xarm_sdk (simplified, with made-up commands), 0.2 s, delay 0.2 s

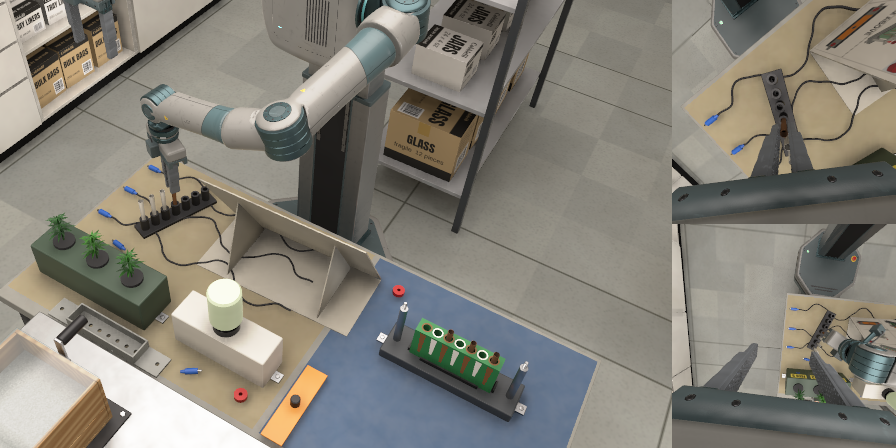R 495 -324 438, 0 0 -100, 0 100 0, 90. L 506 -127 113, -1 0 -100, 42 91 0, 14. Base. Camera 1415 825 1414, -59 -31 -74, -54 84 7
right.set_servo_cartesian([494.7, -324.5, 438.4, -180.0, -0.2, 180.0])
right.set_gripper_position(598)
left.set_servo_cartesian([506.4, -127.0, 113.4, -179.9, -0.6, 155.0])
left.set_gripper_position(95)
base.move(0.0, 0.0, 0.0)

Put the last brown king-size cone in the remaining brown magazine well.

right.set_servo_cartesian([494.7, -324.7, 438.3, -180.0, -0.2, 180.0])
left.set_servo_cartesian([506.1, -127.7, 114.3, -180.0, -0.7, 155.0])
left.set_gripper_position(62)
base.move(0.0, -0.1, 0.0)
